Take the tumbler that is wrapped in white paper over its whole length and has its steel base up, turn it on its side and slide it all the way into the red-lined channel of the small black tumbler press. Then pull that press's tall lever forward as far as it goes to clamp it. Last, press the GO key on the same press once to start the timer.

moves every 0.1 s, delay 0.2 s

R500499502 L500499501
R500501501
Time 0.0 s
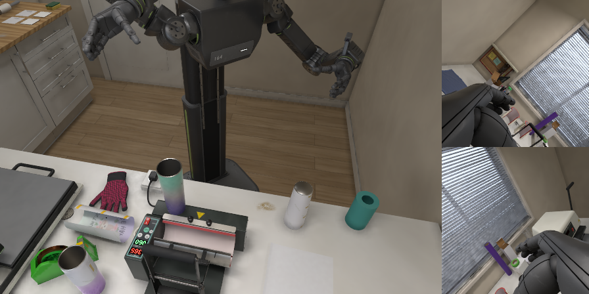C545 R441568395527537411404509474081t513490603i518589604m503590605r489590602l476588586e399555491 L575619444407502464464492593080t513510603i518411604m503411605r489410602l476412586e602659545

R501506501503500498500
R503517499507499495500
R506530499512498490500
R510545499518497485500
R516559501525497481500
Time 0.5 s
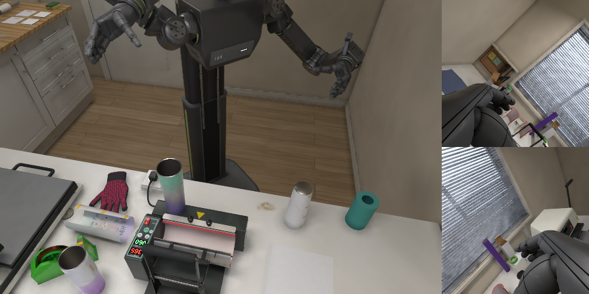C545 R442571395528540413404513475081t513490603i518589604m503590605r489590602l476588586e399556491 L575619444407502464464491593080t513510603i518411604m503411605r489410602l476412586e602659545

R523571506531496477500e492518471
R531580513538496473500e492522466
R540586524544495469500e492528462
R549586536550495465500e491534459
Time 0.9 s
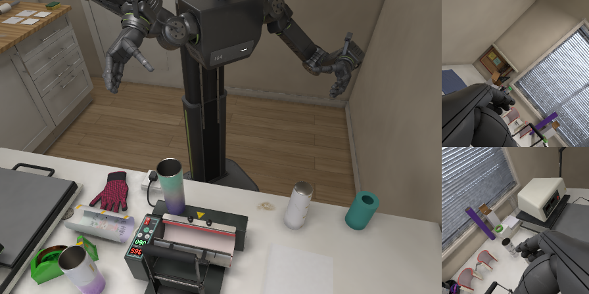C545 R448590395541554427410539478081t513490603i518589604m503590605r489590602l476588586e397560484 L575619444407502464464491593080t513510603i518411604m503411605r489410602l476412586e602659545

R557583549555496462500e492542456
R565572561560496459500e494548455
R570558571566497458500e497555454
R572538577571497456500e499562456
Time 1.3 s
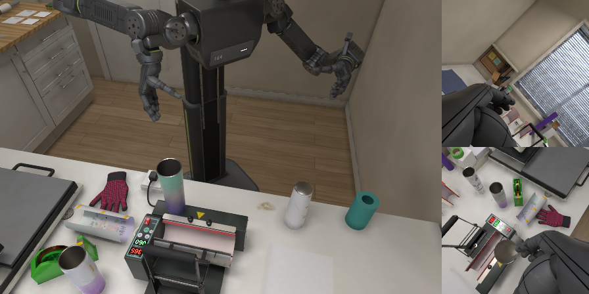C545 R464618407567563462433574506081t513490603i518589604m503590605r489590602l476588586e394569472 L575619444407502464464491593080t513510603i518411604m503411605r489410602l476412586e602659545

R570515578576499456500e502568459 L500500502
R565493572580500456500e506574463
R558473559583501457500
R549460541586501458500
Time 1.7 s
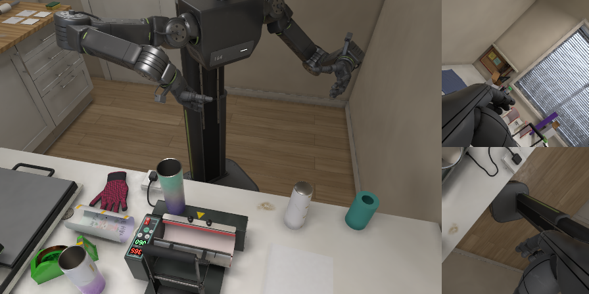C545 R487629431593537504469570564081t513490603i518589604m503590605r489590602l476588586e393587458 L575619444407502464464491593080t513510603i518411604m503411605r489410602l476412586e602659545

R538453518588501460500
R528454494590502462500
R519464472591501465500
R512481455591501468500e529584505
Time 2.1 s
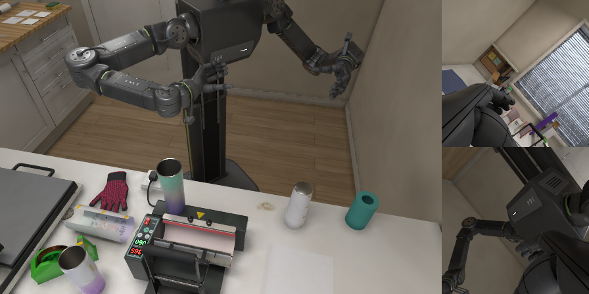C545 R503616444598483512488498599081t513490603i518589604m503590605r489590602l476588586e397611449 L575619444407502464464491593080t513510603i518411604m503411605r489410602l476412586e602659545

R509502443590499471500e532580512
R509524438588498474500e534575519
R512546440585496476500e536571525
R516565448582495478500e536565529
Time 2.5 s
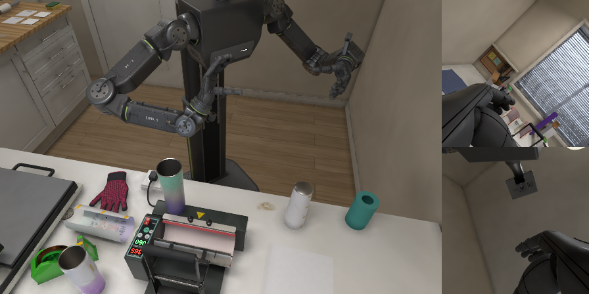C545 R507609429586455478473422556081t513490603i518589604m503590605r489590602l476588586e405637449 L575619444407502464464491593080t513510603i518411604m503411605r489410602l476412586e602659545

R521578461578493480500e536558532
R526586475574492482500e535551534
R530589490568491484500e534544536
R532586503562491486500e532537535
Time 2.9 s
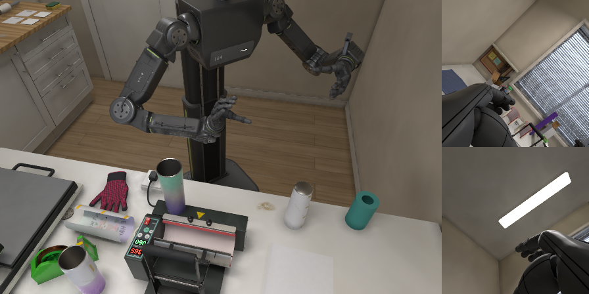C545 R512628412579469447451416476081t513490603i518589604m503590605r489590602l476588586e416658457 L575619444407502464464491593080t513510603i518411604m503411605r489410602l476412586e602659545

R534579514555491487500e530531533
R533569521549492488500e527525530
R530558525541492490500
R526547525534493492500
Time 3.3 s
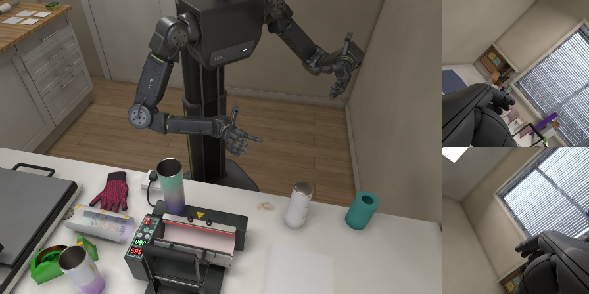C545 R522656411582493443445459427081t513490603i518589604m503590605r489590602l476588586e426670468 L575619445407502464464492593080t513510603i518411604m503411605r489410602l476412586e602659545

R521535523526494494500
R515524517519496496500
R509514511
R504506506505499499500
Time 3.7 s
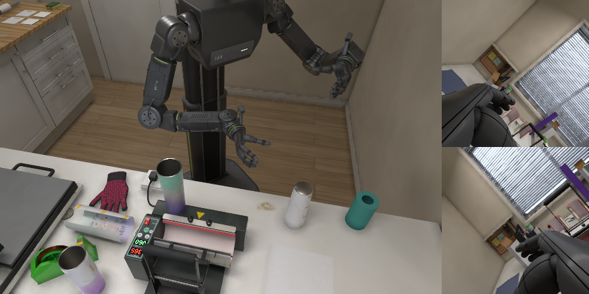C545 R531671419586505449449493414081t513490603i518589604m503590605r489590602l476588586e432676475 L575619445407502464464492593080t513510603i518411604m503411605r489410602l476412586e602659545

hold
R499500501
hold
hold
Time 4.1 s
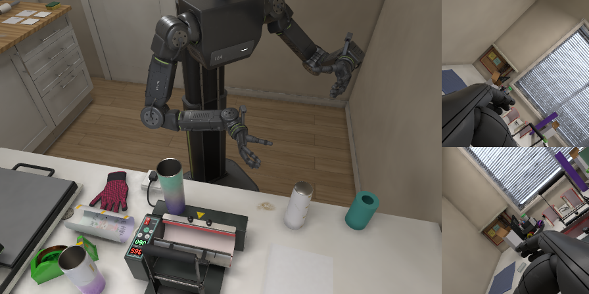C545 R532673421586507450450500413081t513490603i518589604m503590605r489590602l476588586e434677477 L575619445407502464464492593080t513510603i518411604m503411605r489410602l476412586e602659545

hold
hold
R498499501
hold
hold
R499499501
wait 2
R499500501 L499501501
R499505501e500507499 L499505501e500506499
R499513501e500514499 L499513501e500514499
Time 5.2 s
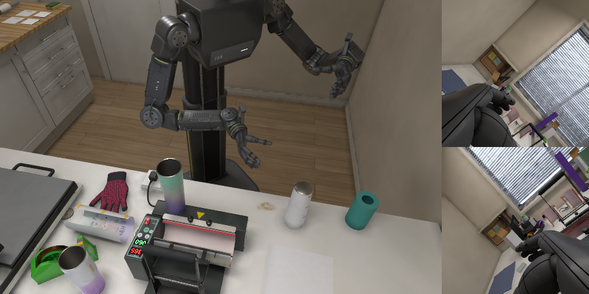C545 R532673421586507450450500413081t513490603i518589604m503590605r489590602l476588586e434677477 L575619445407502464464492593080t513510603i518411604m503411605r489410602l476412586e602659545

R499522501e501522500 L499522501e500522499
R500530500e501527501 L499530500e498528500
R500532500e501528501 L499532500e498530501
R499531501e500528500 L499530501e499529500
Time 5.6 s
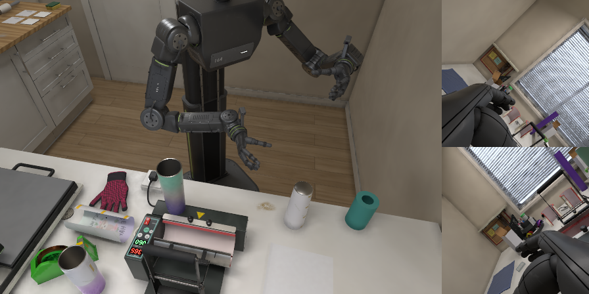C545 R532677421586507450450500413081t513490603i518589604m503590605r489590602l476588586e434680477 L575623445407502464464492593080t513510603i518411604m503411605r489410602l476412586e601662545

R499528501e500528500 L499528501e500528500
R499528501e500528500 L499528501e500529500
R499527501e500528500 L499528501e500528499
R499528501e500528500 L499528501e500528499
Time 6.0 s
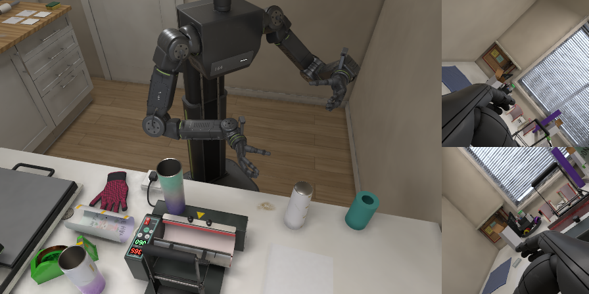C545 R532687421586507450450500413081t513490603i518589604m503590605r489590602l476588586e434689477 L576633445407502464464491593080t513510603i518411604m503411605r489410602l476412586e601671545

R499527501e500528500 L499527501e500528499
R499527501e500528500 L499527501e500528499
R499526500e500528499 L499525501e501527499
R499522500e501528498 L499521501e502526497
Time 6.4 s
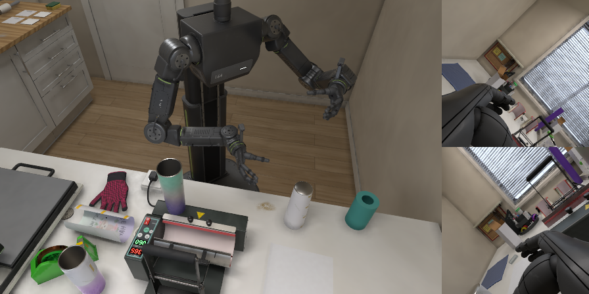C545 R532696421586507450450500413081t513490603i518589604m503590605r489590602l476588586e434698478 L576642445407502464464491593080t513510603i518411604m503411605r489410602l476412586e601680545

R499514500e501521498 L499514501e503519497
hold
hold
hold
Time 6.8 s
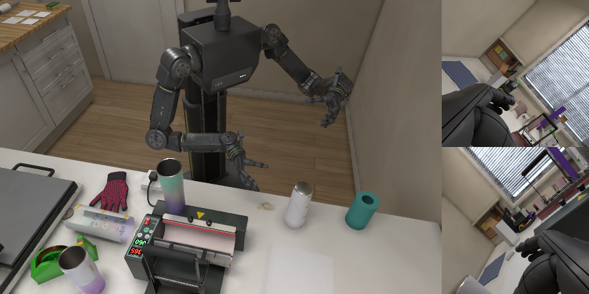C545 R532703421586507450450500413081t513490603i518589604m503590605r489590602l476588586e434706477 L575649445407502464464492593080t513510603i518411604m503411605r489410602l476412586e601688545

hold
R502507499
R506514498
R510525495
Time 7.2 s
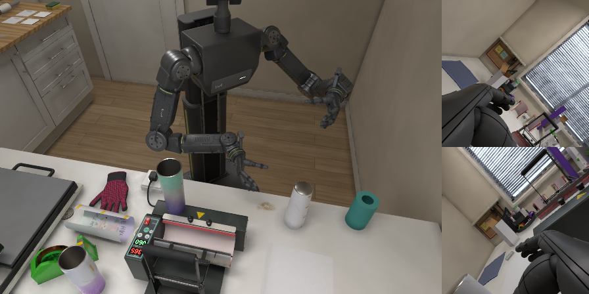C545 R532704421586507450450500413081t513490603i518589604m503590605r489590602l476588586e434707477 L575649445407502464464492593080t513510603i518411604m503411605r489410602l476412586e602689545

R513533493
R516541492
R518546491
R520547489
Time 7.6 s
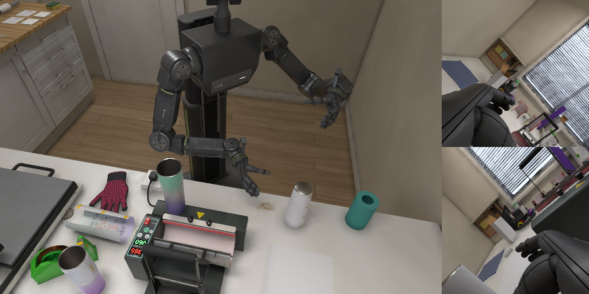C545 R535711419586507450450500413081t513490603i518589604m503590605r489590602l476588586e437708477 L575650445407502464464491593080t513510603i518411604m503411605r489410602l476412586e602689545

R522545488
R526539486
R529533484
R533524481e544498486
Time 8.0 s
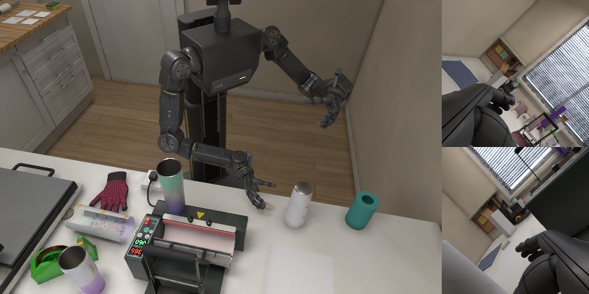C545 R542726415587507450450500413081t513490603i518589604m503590605r489590602l476588586e445710477 L575650445407502464464491593080t513510603i518411604m503411605r489410602l476412586e602689545

R536517480e546495484
R537511480
R535507480
R530504483
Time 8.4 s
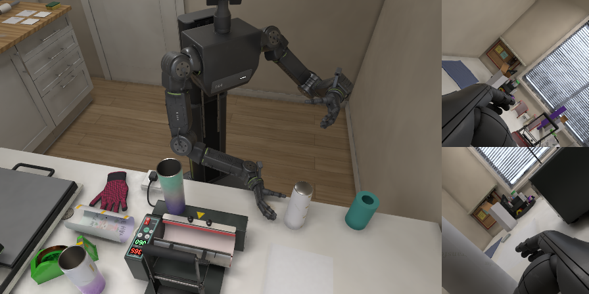C545 R553734409587507450450500413081t513490603i518589604m503590605r489590602l476588586e458710474 L576650445407502464464491593080t513510603i518411604m503411605r489410602l476412586e602689545

R525502486
R519501489
R514501492
R508500495
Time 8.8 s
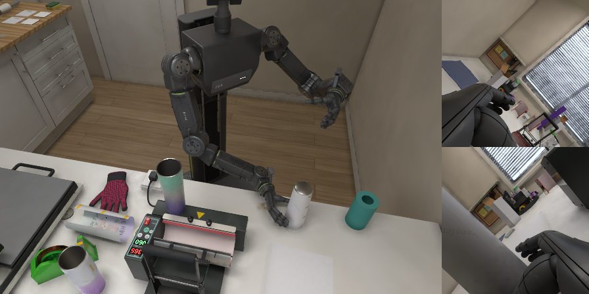C545 R563736404587507450450500413081t513490603i518589604m503590605r489590602l476588586e471707470 L576650445407502464464492593080t513510603i518411604m503411605r489410602l476412586e602689545

hold
hold
Rt500502501i500498501m500497500r500497500l500498501
Rt500508501i500492501m500492500r500492500l500494503
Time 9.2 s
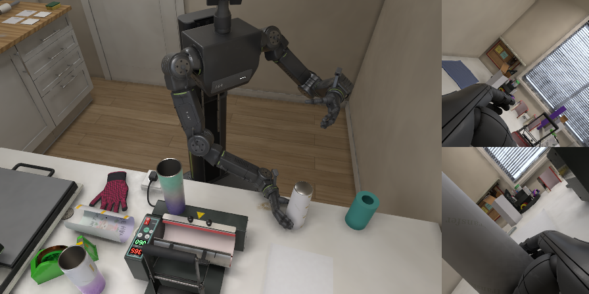C545 R566736402587507450450500413081t513490603i518589604m503590605r489590602l476588586e476706469 L576650445407502464464492593080t513510603i518411604m503411605r489410602l476412586e602689545

Rt500511501i500488501m500488500r500488500l500492504
Rt500505501i500489500m500489500r500489500
Rt500507502i500500501m500502500r500498500l500498501
Rt500521502i500496502m500502500r500499500
Rt501536501i499490503m500499501
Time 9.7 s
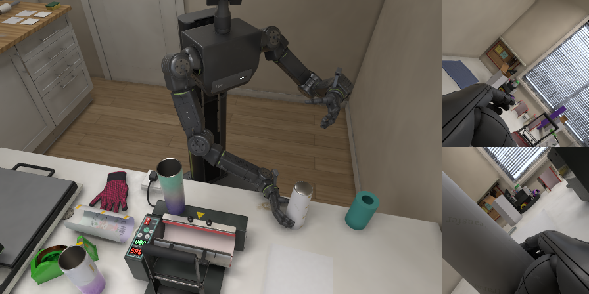C545 R566736402587507450450500413072t513495604i518579605m503580605r490580602l476581589e477706469 L576650445407502464464492593080t513510603i518411604m503411605r489410602l476412586e602689545

Ri499484502m500494501r500495501
Rt501532498i499480501m500492500r500493501l500498501
Rt501531498
Rr501494501l500499500
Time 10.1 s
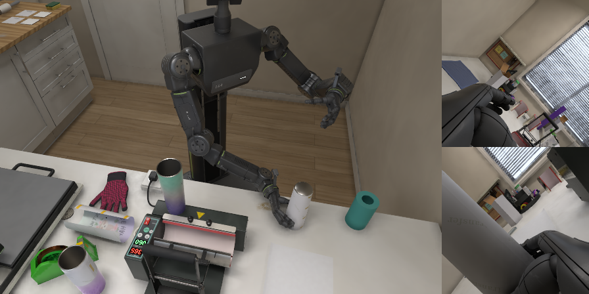C545 R566736402587507450450500413071t513500606i517584606m503582606r489583602l476581589e477706469 L576650445407502464464492593080t513510603i518411604m503411605r489410602l476412586e602689545

Ri500484501
hold
hold
R499494500
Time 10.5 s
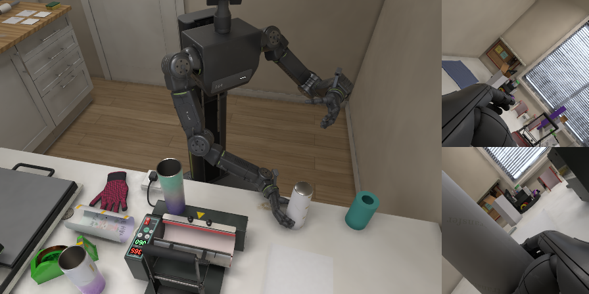C545 R566736402587507450450500413069t513499605i518580606m503581605r490582602l476580589e477706469 L576650445407502464464492593080t513510603i518411604m503411605r489410602l476412586e602689545

R499487500
R499477499500500499500
R498471498501500498500
R497470496502500495500
R496473492504501491500e493500495
